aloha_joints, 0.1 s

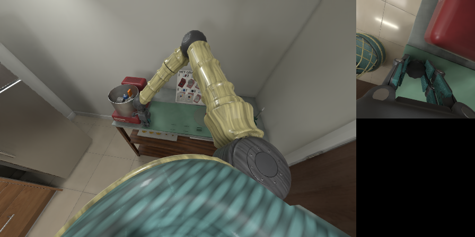R joints 103 32 37 99 95 43 14, 718 -215 40, 1 -1 -100, 72 -69 1, 39. Torso joints 800. Base. Head -39 52. Camera 108 -48 841, 47 -39 -79, -64 -77 0
[1.794, 0.560, 0.645, 1.737, 1.654, 0.758, 0.249, 0.34, 0.800, 0.000, 0.000, 0.000, -0.689, 0.910]

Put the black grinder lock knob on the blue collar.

[1.812, 0.567, 0.649, 1.749, 1.662, 0.771, 0.220, 0.26, 0.800, 0.000, 0.000, 0.000, -0.689, 0.910]
